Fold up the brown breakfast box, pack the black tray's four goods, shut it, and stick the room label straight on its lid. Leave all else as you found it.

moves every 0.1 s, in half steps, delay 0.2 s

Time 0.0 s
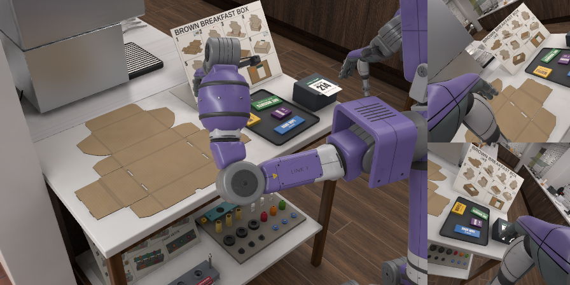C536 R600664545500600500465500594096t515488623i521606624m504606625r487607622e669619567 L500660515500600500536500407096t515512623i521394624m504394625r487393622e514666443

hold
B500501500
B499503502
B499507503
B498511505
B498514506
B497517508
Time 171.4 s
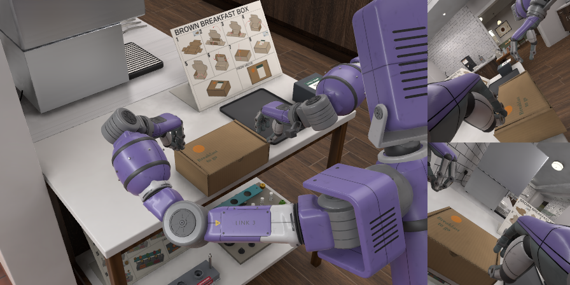C536 R537689522477593528442464573024t515527624i521566625m504566626r487567622e616644540 L476688506522594526439534429000t514457623i522449626m503450625r487449622e487677424

R563504594526500520500e618526516 Li500501499
R563502594525500522500e621532507
R563504594523500521500e623540497 Lm501500500e500498500
R566504591524500519500e618540485
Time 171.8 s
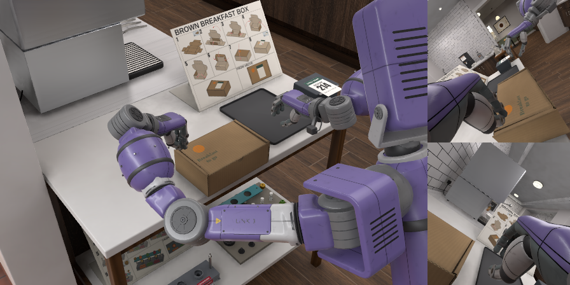C536 R549689542464583544448444564024t515527624i521566625m504566626r487567622e639648545 L477690508520595524438531428000t514458622i522450625m503451625r487449622e488678425

R571508586524500519500e619542475
R582510579524500519500e616540464
R590512571524500519500e610534454
R592514565522500519500
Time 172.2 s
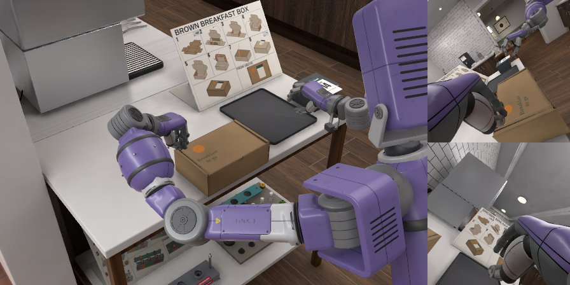C536 R564689562453568556457427553024t515527624i521566625m504566626r487567622e665656543 L477689508520595524438531428000t514458622i522449625m504450625r487449622e488678425

R595512568522500519500
R595514568522500519500
R590512565520500518500
R590512565520502516500
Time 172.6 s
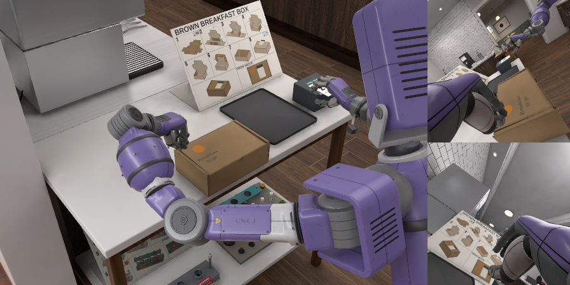C536 R583691576446552566467414540024t515527624i521566625m504566626r487567622e687663532 L477690508520595524438531428000t514458622i522449625m504450625r487449622e488678425

R591516567522502517500
R579526559524500519500
R563542549525500522500e473516524
R534556528525500522500e446526543
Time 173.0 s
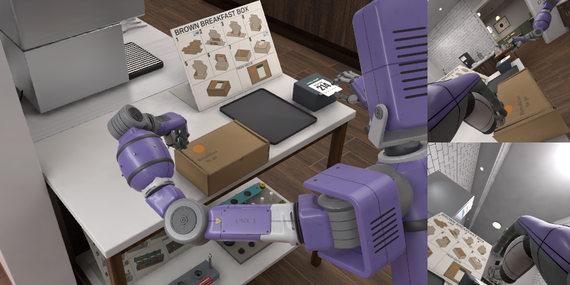C536 R603694591441534573479406526024t515527624i521566625m504566626r487567622e696666524 L477690508520595524438531428000t514458622i522449625m504450625r487449622e488678425

R507560510524500519500e433540548
R498544499515500513500e449532534 Li499501500
hold
R498500499
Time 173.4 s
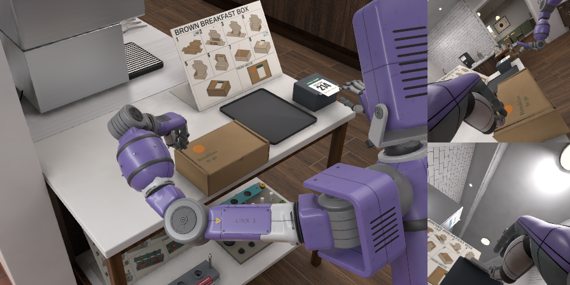C536 R609705596437512577492401509024t515527624i521566625m504566626r487567622e687671531 L477690508520595524438531428000t514458622i522449625m504450625r487449622e488678425

hold
R495500503
R487500515
R475500528
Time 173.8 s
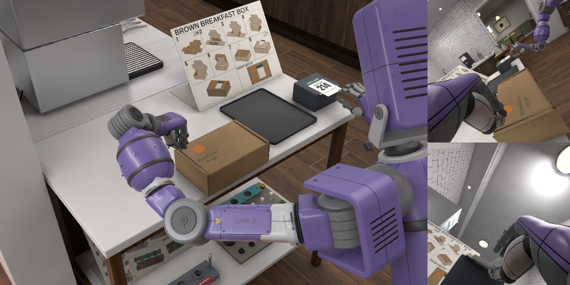C536 R609706596437511577493401508024t515527624i521566625m504566626r487567622e685672532 L477690508520595524438531428000t514458622i522449625m504450625r487449622e488678425

R472500534
R474500532
R481500522
R489500511t500504500i500498500m500497500r500497500
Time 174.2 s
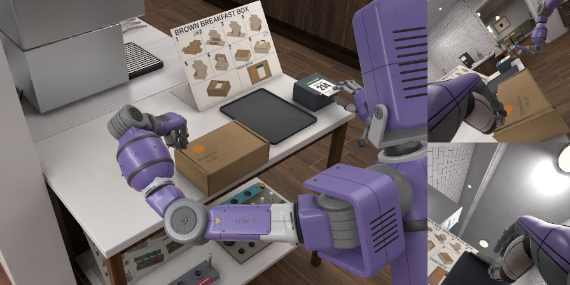C536 R604706601437511577493401508024t515527624i521566625m504566626r487567622e681674535 L477690508520595524438531428000t514458622i522449625m504450625r487449622e488678425

Rt500506500i500496500m500494500r500495500
Ri500496500r500495500
Rt500505500i500495500m500494500r500495500
Rt499504500i500495500m500494500r500495500
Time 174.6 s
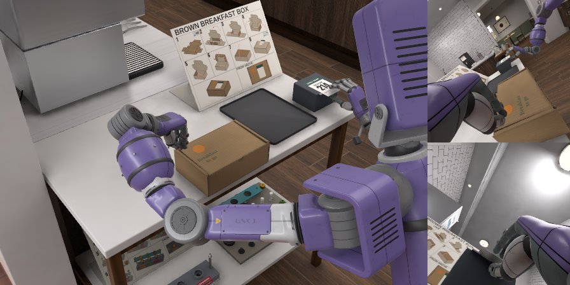C536 R602706604437511577493401508016t515531624i521563625m504562626r487563622e678674536 L477690508520595524438531428000t514458622i522449625m504450625r487449622e488678425

Rt499504500i500495500m500494500r500495500
Rt500505500i500495500m500494500r500495500
Rt500505500i500495500m500495500r500494500
Rt500505500i500495500r500494500
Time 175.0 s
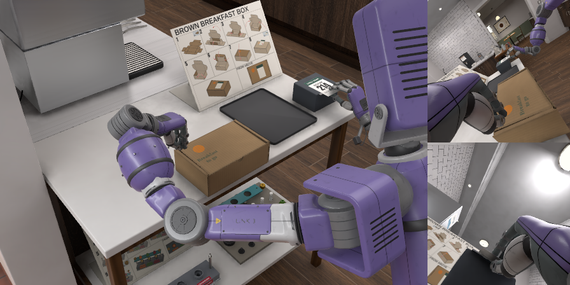C536 R602705604437511577493401508005t515536625i521557625m504555626r487557622e678674536 L477690508520595524438531428000t514458622i522449625m504450625r487449622e488678425

R503498497t500502499i500498500m500498499r500495500
R508498492t502517493i499492496m501494496r500495500
R513496485t504533483i498483491m501489494r501494497
R516494480t506542474i498478488m501486492r502491496
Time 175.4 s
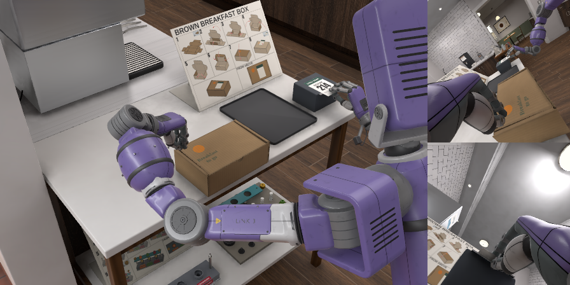C536 R602705603437511577493401508000t515539625i521552625m504552626r487551622e678674536 L477690508520595524438531428000t514458622i522449625m504450625r487449622e488678425

R522490475t506540475i497479488
R522480475i495479488m501485491r501495497
R513446485i497477487r501497498
R495412495t506537477 Lt500499500
